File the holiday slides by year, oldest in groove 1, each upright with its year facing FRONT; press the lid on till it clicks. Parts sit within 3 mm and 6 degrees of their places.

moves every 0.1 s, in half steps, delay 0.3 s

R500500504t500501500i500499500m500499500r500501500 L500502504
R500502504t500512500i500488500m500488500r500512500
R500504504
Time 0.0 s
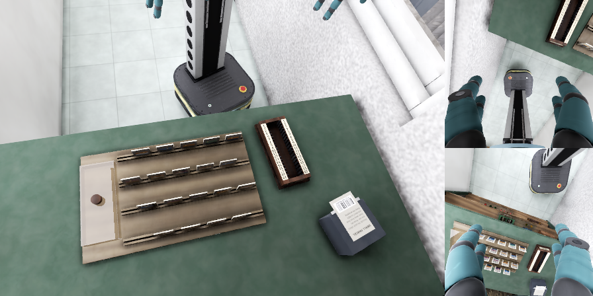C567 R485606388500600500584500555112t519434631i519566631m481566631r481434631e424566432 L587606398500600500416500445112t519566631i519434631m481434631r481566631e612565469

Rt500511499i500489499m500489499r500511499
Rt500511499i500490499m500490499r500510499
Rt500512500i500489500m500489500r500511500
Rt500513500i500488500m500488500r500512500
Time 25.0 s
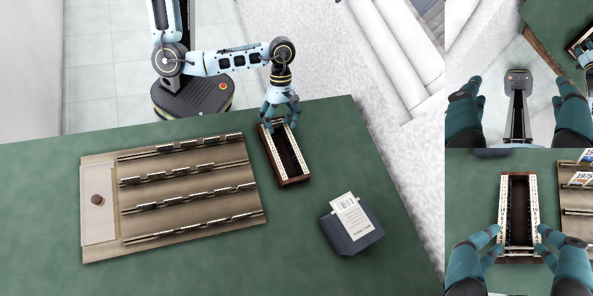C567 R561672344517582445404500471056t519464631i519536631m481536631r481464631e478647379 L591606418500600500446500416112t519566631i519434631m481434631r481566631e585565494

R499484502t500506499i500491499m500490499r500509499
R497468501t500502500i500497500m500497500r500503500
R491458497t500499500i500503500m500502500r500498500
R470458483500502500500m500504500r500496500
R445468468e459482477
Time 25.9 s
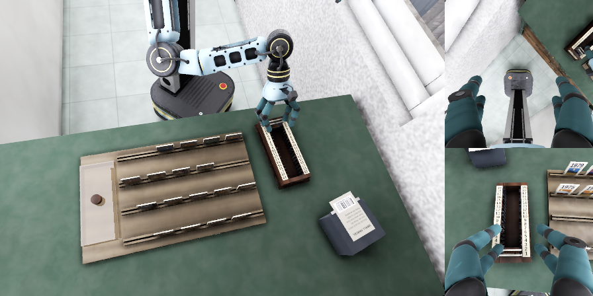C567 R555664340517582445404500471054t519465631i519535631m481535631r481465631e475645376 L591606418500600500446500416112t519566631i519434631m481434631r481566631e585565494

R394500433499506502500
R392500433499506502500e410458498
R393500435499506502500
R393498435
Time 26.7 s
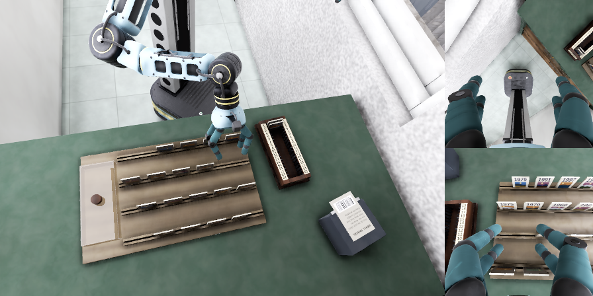C567 R519663316514582445403500476054t519465631i519535631m481535631r481465631e443634375 L591606418500600500446500416112t519566631i519434631m481434631r481566631e585565494

R466526482e488502511
R482530492e493504508
R494522500498502499500e499504504
hold
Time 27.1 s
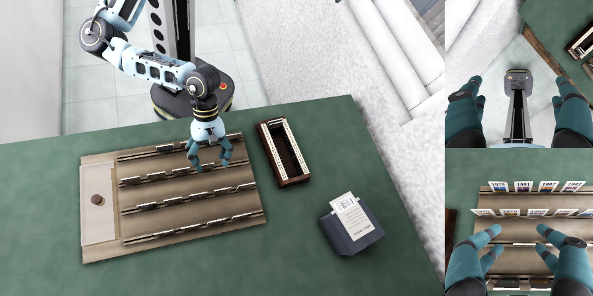C567 R507665309513582444403500477054t519465631i519535631m481535631r481465631e436633379 L591606418500600500446500416112t519566631i519434631m481434631r481566631e585565494

hold
hold
R497510501
R496520499
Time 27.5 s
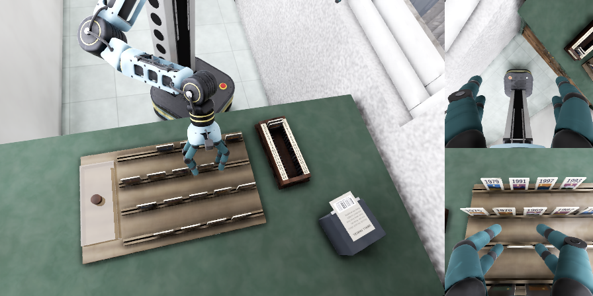C567 R506669308513582444402500478054t519465631i519535631m481535631r481465631e435634380 L591606418500600500446500416112t519566631i519434631m481434631r481566631e585565494

R496526499
R498524499t500504500i500496500m500496500r500504500
R499516502i500495500m500495500r500505500
R499510502i500496500m500496500r500503500
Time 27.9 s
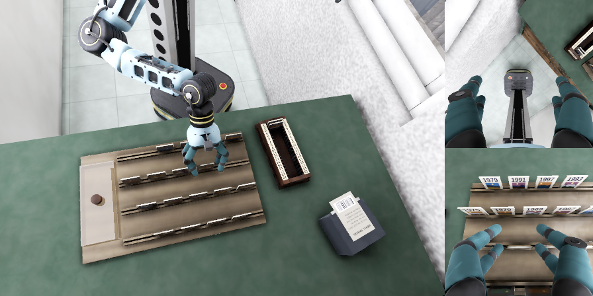C567 R505671307512582444402500479054t519465631i519535631m481535631r481465631e435635380 L591606418500600500446500416112t519566631i519434631m481434631r481566631e585565494

Rt500503500i500495500m500495500r500505500
Rt500501500i500499500m500499500r500501500
Rm500499500
Rt500499500m500499500
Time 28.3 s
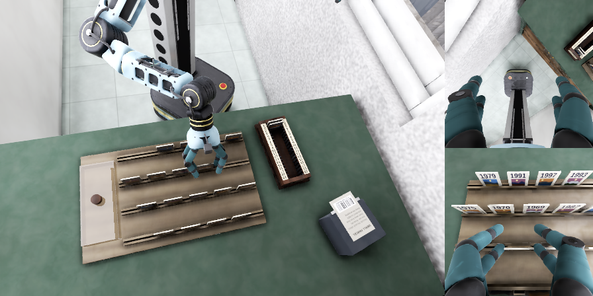C567 R505674307512582444402500478047t519469631i519531631m481532631r481468631e435636381 L591606418500600500446500416112t519566631i519434631m481434631r481566631e585565494

Rr500501500
R499498504m500498500
R499490504
R499478504r500502500
R501456503
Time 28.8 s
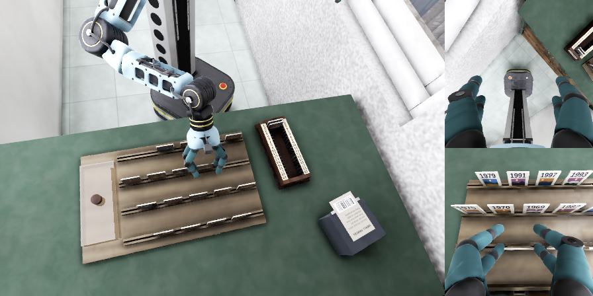C567 R505674307512582444402500478045t519469631i519530631m481532631r481468631e435636381 L591606418500600500446500416112t519566631i519434631m481434631r481566631e585565494

R503436503m500497500e502478482
R513428511e506474477
R526430517501498498500r500503500e512472472
R550450532501498496500
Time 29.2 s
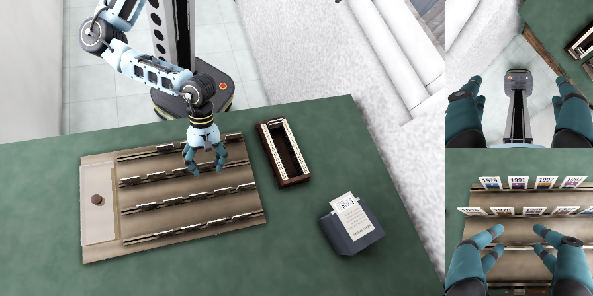C567 R505669307513582444402500478045t519469631i519530631m481532631r481468631e435635381 L591606418500600500446500416112t519566631i519434631m481434631r481566631e585565494

R573470547502496494500
R588486556502496494500
R593494560502496494500m500497500
R595498561503496492500r500503500
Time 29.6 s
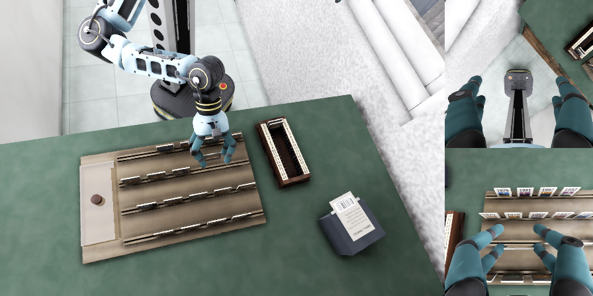C567 R511658311514582444403501478045t519469631i519530631m481532631r481468631e437631377 L591606418500600500446500416112t519566631i519434631m481434631r481566631e585565494

R595500561503496492500r500504500
R595502561501496492500
R597500561501494492500
R596500563501494490500m500496499
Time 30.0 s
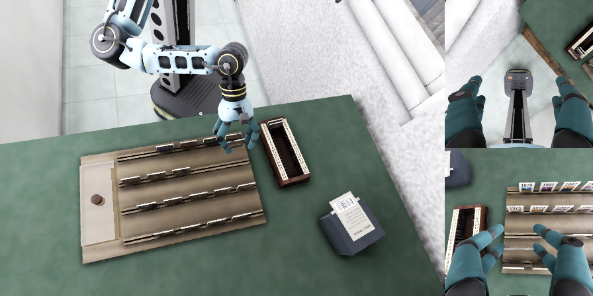C567 R528657321517582446403505476045t519469631i519530631m481532631r481468631e445631372 L591606418500600500446500416112t519566631i519434631m481434631r481566631e585565494

R596500563503494491500r500504499e583526504
R588500558503496492500
R578498550502496494500
R562500541500496494500
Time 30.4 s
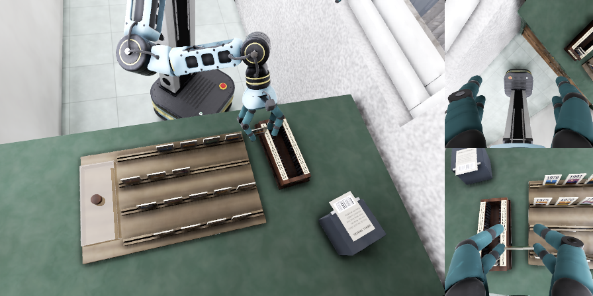C567 R545657331522582447404509474045t519469631i519530631m481532631r481469632e459637371 L591606418500600500446500416112t519566631i519434631m481434631r481566631e585565494

R548504532
R529510521
R514512513501498498500
R506510508m500495499r500504499
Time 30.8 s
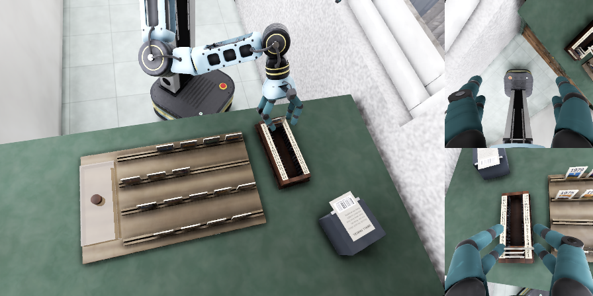C567 R558657339526581448405512472045t519469631i519530631m481532631r481469631e472640372 L591606418500600500446500416112t519566631i519434631m481434631r481566631e585565494

R501506504
hold
hold
R499518502
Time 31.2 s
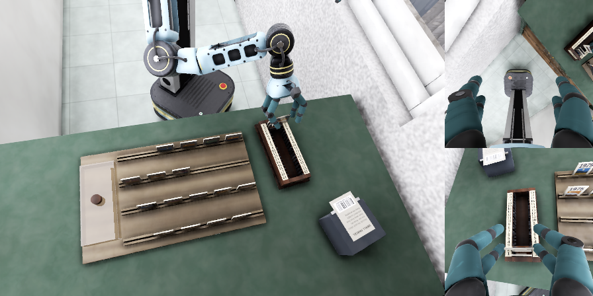C567 R561659341527581449405513471045t519469631i519530631m481531631r481469631e475642374 L591606418500600500446500416112t519566631i519434631m481434631r481566631e585565494

R499536502
R499540502
R497532501r500505499
R495520502e498514512
R491512501e499516515
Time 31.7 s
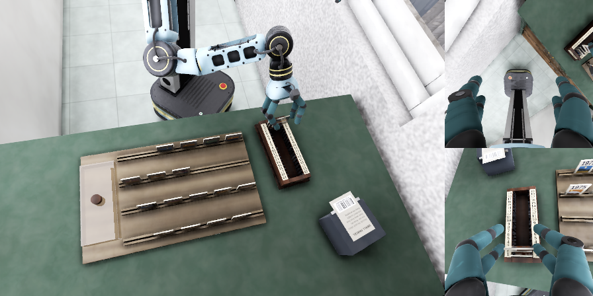C567 R561661341527581449405514471045t519469631i519530631m481531631r481468631e474643374 L591606418500600500446500416112t519566631i519434631m481434631r481566631e585565494

R491506501
R493506502
R497508501499502502500
R501512503498502506500r500505500
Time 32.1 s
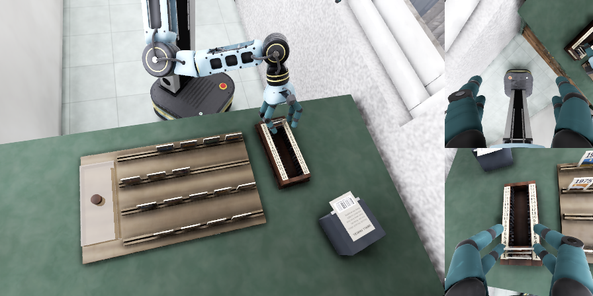C567 R560666341527581449405514471045t519469631i519530631m481531631r481469631e473645376 L591606418500600500446500416112t519566631i519434631m481434631r481566631e585565494

R507520505495500513500m500496500
R511524506493500519500t500497500i500504500m500499500r500502500
R513528507493500519500m500501500
R511524506495500515500t500495500i500506500m500503500r500500499
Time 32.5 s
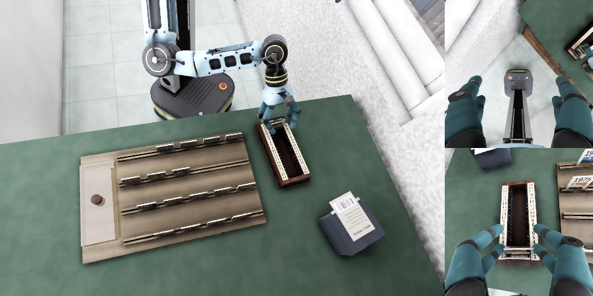C567 R560667341526582448405513472045t519469631i519530631m481531631r481468631e473646377 L591606418500600500446500416112t519566631i519434631m481434631r481566631e585565494

R504516506m500504500r500499500
Rm500504500r500498500
Rr500497500
Rr500497500
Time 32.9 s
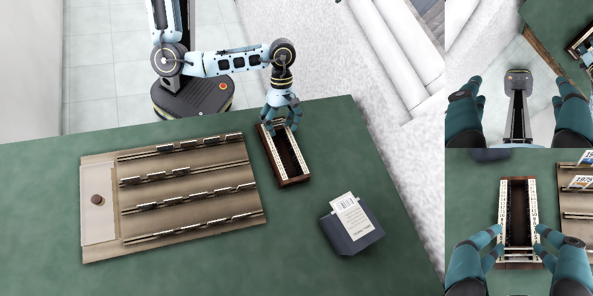C567 R562672341518582446404502471052t519466631i519534631m481532631r481468631e478646378 L591606418500600500446500416112t519566631i519434631m481434631r481566631e585565494

hold
hold
R499494502t500503500i500496500m500496500r500504500
R499486502t500506499i500491499m500491499r500510499
R496470501t500502500i500497500m500497500r500503500
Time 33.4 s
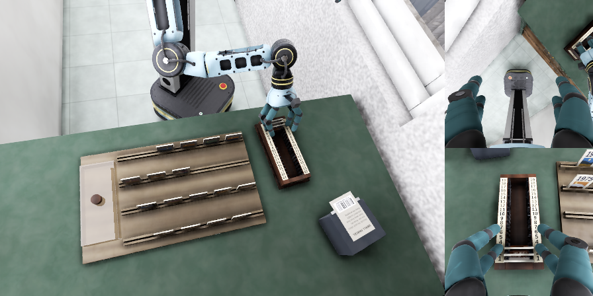C567 R562672341517582445404500471057t519463631i519537631m481536631r481464631e479646378 L591606418500600500446500416112t519566631i519434631m481434631r481566631e585565494

R489458500t500499500i500502500m500502500r500497500
R466458494500502500500i500504501m500504501
R439466487m500503500r500497500e453484482
R410482479499504502500e422484481
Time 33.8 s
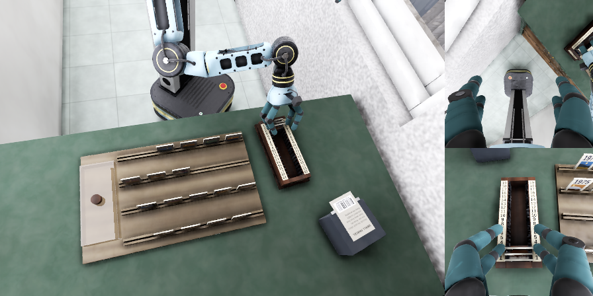C567 R562669341517582445404500471048t519467631i519532630m481532631r481468631e479646378 L591606418500600500446500416112t519566631i519434631m481434631r481566631e585565494

R394492476499504502500e403480485
R382500474499506502500e391476491
R380502473500506500500e384466498
R378502472500506500500m500499500
